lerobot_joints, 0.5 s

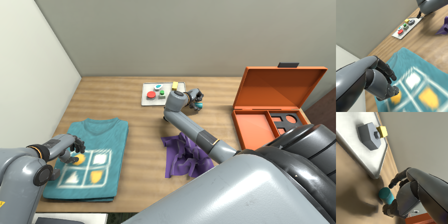R joints 3 18 -15 88 -40 -89 48, 481 -418 31, -32 -54 -78, 75 -65 14, 28, tips 17 16 123, 26 76 125, 6 44 75, -13 40 67. L joints -6 35 -19 136 31 -78 4, 437 165 127, -2 1 -100, -81 58 2, 14, tips 17 -31 124, 25 -62 125, 6 -62 125, -14 -63 121. Torso joints 710. Base. Camera 114 -34 655, 52 -28 -81, -47 -88 0
{"right_j1.pos": 2.8, "right_j2.pos": 17.5, "right_j3.pos": -15.5, "right_j4.pos": 88.0, "right_j5.pos": -40.1, "right_j6.pos": -89.3, "right_j7.pos": 47.7, "right_grip.pos": 29, "right_thumb_x.pos": 17.1, "right_thumb_y.pos": 15.6, "right_thumb_z.pos": 123.3, "right_index_x.pos": 26.2, "right_index_y.pos": 76.3, "right_index_z.pos": 125.0, "right_middle_x.pos": 5.6, "right_middle_y.pos": 43.5, "right_middle_z.pos": 75.0, "right_ring_x.pos": -13.1, "right_ring_y.pos": 40.3, "right_ring_z.pos": 66.6, "left_j1.pos": -5.8, "left_j2.pos": 35.2, "left_j3.pos": -19.4, "left_j4.pos": 136.5, "left_j5.pos": 31.5, "left_j6.pos": -77.6, "left_j7.pos": 3.8, "left_grip.pos": 15, "left_thumb_x.pos": 17.1, "left_thumb_y.pos": -31.1, "left_thumb_z.pos": 123.8, "left_index_x.pos": 24.9, "left_index_y.pos": -62.1, "left_index_z.pos": 124.5, "left_middle_x.pos": 5.6, "left_middle_y.pos": -62.1, "left_middle_z.pos": 124.7, "left_ring_x.pos": -14.0, "left_ring_y.pos": -63.0, "left_ring_z.pos": 121.2, "t1.pos": 709.8, "forward.pos": 0.0, "left.pos": 0.0, "turn_left.pos": 0.0}

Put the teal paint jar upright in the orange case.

{"right_j1.pos": 6.7, "right_j2.pos": 17.8, "right_j3.pos": -20.2, "right_j4.pos": 79.6, "right_j5.pos": -45.7, "right_j6.pos": -93.7, "right_j7.pos": 46.4, "right_grip.pos": 29, "right_thumb_x.pos": 17.2, "right_thumb_y.pos": 15.7, "right_thumb_z.pos": 123.3, "right_index_x.pos": 26.5, "right_index_y.pos": 76.3, "right_index_z.pos": 125.0, "right_middle_x.pos": 5.6, "right_middle_y.pos": 43.5, "right_middle_z.pos": 75.1, "right_ring_x.pos": -13.3, "right_ring_y.pos": 40.2, "right_ring_z.pos": 66.0, "left_j1.pos": -5.8, "left_j2.pos": 35.2, "left_j3.pos": -19.4, "left_j4.pos": 136.5, "left_j5.pos": 31.5, "left_j6.pos": -77.6, "left_j7.pos": 3.8, "left_grip.pos": 15, "left_thumb_x.pos": 17.2, "left_thumb_y.pos": -30.8, "left_thumb_z.pos": 123.9, "left_index_x.pos": 24.8, "left_index_y.pos": -62.2, "left_index_z.pos": 124.3, "left_middle_x.pos": 5.6, "left_middle_y.pos": -61.4, "left_middle_z.pos": 124.3, "left_ring_x.pos": -14.4, "left_ring_y.pos": -63.0, "left_ring_z.pos": 121.2, "t1.pos": 709.8, "forward.pos": 0.0, "left.pos": 0.0, "turn_left.pos": 0.0}
